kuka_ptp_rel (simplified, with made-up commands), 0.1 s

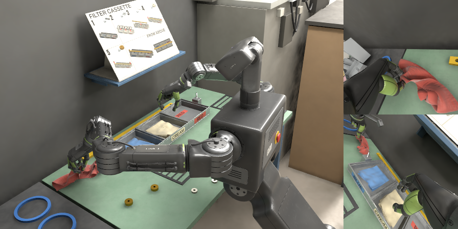R joints 77 61 -62 127 63 -74 45, 466 -186 184, 14 5 -99, 93 33 15, 40, tips 15 20 125, 24 75 126, 6 74 126, -10 40 66, -22 39 60. L joints 91 32 -100 77 55 -82 94, 629 242 65, 0 1 -100, -73 -68 -1, 0, tips 16 -43 122, 24 -57 124, 5 -56 124, -10 -43 56, -22 -42 51. Torso joints 365. Base. Camera -305 994 915, 47 -74 -48, -86 -52 -5

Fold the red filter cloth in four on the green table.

R: PTP_REL {A1 -0.10, A2 0.00, A3 -0.05, A4 0.02, A5 -0.12, A6 0.07, A7 0.03}
L: PTP_REL {A1 0.96, A2 0.12, A3 0.49, A4 1.21, A5 0.56, A6 -1.44, A7 0.19}
